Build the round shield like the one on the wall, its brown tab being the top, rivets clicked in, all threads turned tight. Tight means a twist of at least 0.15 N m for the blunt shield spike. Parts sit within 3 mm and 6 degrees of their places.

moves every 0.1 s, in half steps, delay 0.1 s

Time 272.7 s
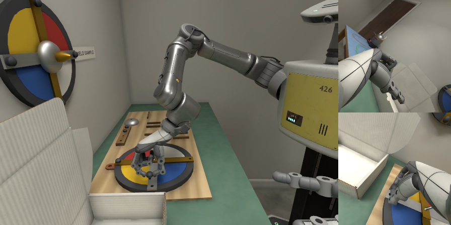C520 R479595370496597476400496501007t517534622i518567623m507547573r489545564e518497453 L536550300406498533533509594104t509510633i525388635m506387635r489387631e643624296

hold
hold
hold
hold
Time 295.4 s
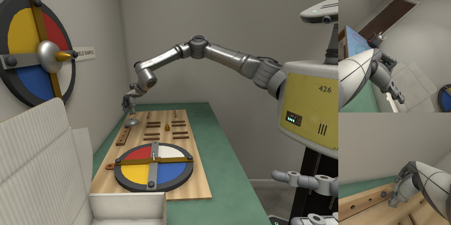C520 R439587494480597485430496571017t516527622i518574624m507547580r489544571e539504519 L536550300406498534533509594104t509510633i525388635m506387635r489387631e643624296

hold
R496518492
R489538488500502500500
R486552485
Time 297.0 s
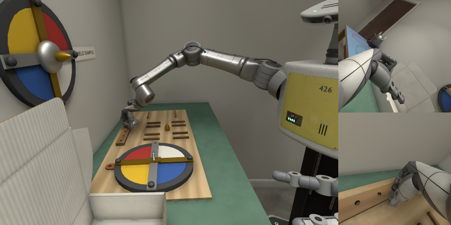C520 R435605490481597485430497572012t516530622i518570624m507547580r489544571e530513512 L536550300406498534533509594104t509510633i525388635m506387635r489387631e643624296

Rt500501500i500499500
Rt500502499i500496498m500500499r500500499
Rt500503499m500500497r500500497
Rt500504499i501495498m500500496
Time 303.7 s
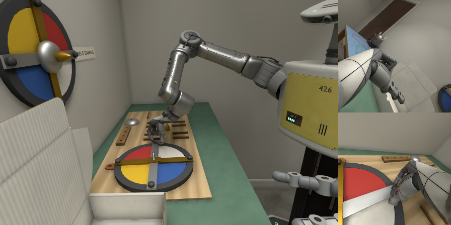C520 R478603439480597485430497571010t517532622i518568624m507548573r489545564e524501493 L536550300406498534533509594104t509510633i525388635m506387635r489387631e643624296

Rt499495500m500499505r500499504
Rt500498500m500499506r500499505
R502494501r500500504
R501474503m500500503r500500503
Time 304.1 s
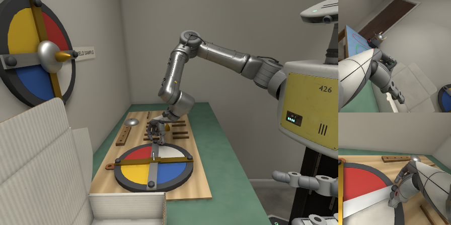C520 R478603439480597485430497571017t516527622i517574624m507547578r489543569e524501493 L536550300406498534533509594104t509510633i525388635m506387635r489387631e643624296

R501454504501500503500t500502500i500498500r500500502
R499444510505496510500t501505500i501494500
R495446521509492518500t501508500i501491500e519470511
R483460543514488520500t502510500
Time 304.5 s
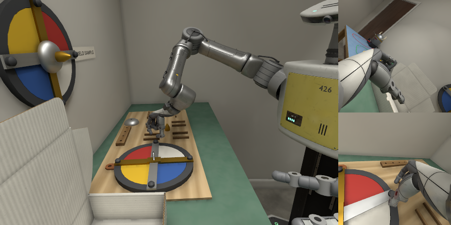C520 R477594441476596487429492570012t516530622i518571624m507547580r489543571e526497495 L536550300406498534533509594104t509510633i525388635m506387635r489387631e643624296

R472476562518484521500t501505500i501494500
R464492579522482521500t501505500i501495500
R458498589523482519500t500502500i500497499
R458500591522482516500t500504499i500496498m500500497r500500497
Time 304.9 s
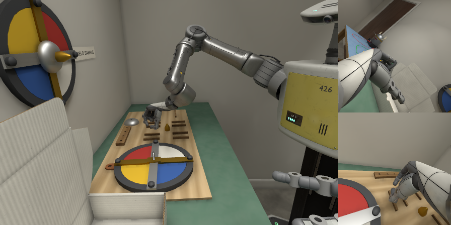C520 R470589454464593496424473559000t518538622i519563624m507547580r489543571e531494502 L536550300406498534533509594104t509510633i525388635m506387635r489387631e643624296

R458500591521482514500t500500501i500499500m499500500r500500501e531528564
R458500591519482507500t500501500r500500501e538534573
R457500593519482500500e544534573
R456498595517482500500e545530565
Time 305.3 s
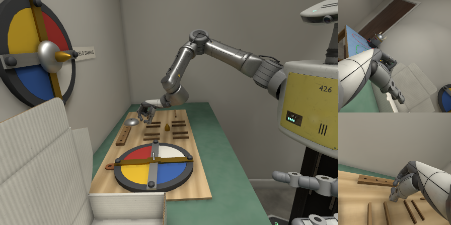C520 R461590473458591504419460543000t518540622i519561624m506547580r489543571e538499515 L536550300406498534533509594104t509510633i525388635m506387635r489387631e643624296

R457498593517482500500e540528554
R455498592516482502500e535524544
R456496590518480504500e531526538
R458498589520480505500e527524533
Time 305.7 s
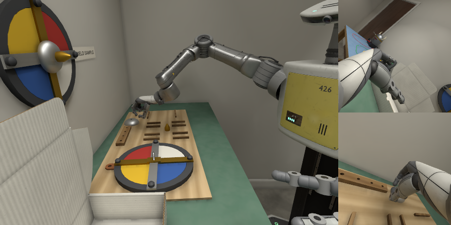C520 R451590492457590510414456527000t518540622i519562624m506547580r489543571e547504527 L536550300406498534533509594104t509510633i525388635m506387635r489387631e643624296

R462498584518482504500
R469498572513486505500e513520517
R474498557511490504500e508520513
R486496535507494505500e504514508
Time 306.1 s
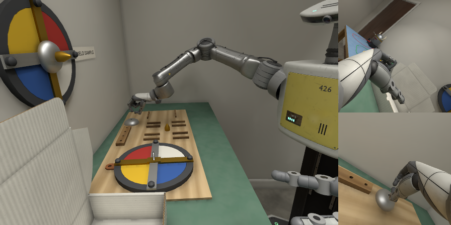C520 R443590509454587514413452512000t518540622i519562624m506547580r489543571e552508533 L536550300406498534533509594104t509510633i525388635m506387635r489387631e643624296

R496496511
hold
R501496496500500500500
hold
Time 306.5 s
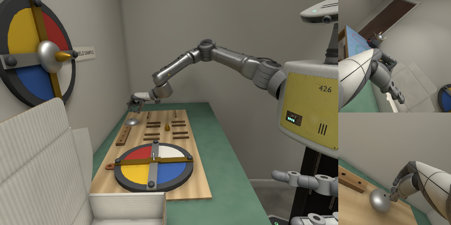C520 R442590512452586515414451509000t518540622i519562624m506547580r489543571e553510534 L536550300406498534533509594104t509510633i525388635m506387635r489387631e643624296

R503498499
hold
hold
R503496497
hold
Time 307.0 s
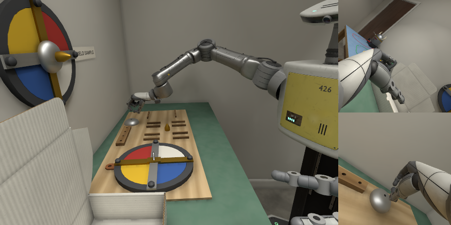C520 R442590512452587515413451509000t518540622i519562624m506547580r489543571e553510534 L536550300406498534533509594104t509510633i525388635m506387635r489387631e643624296

R503496497
hold
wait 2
Rt499496504i499506505m500500505
Rt496483511i498522512m499504523
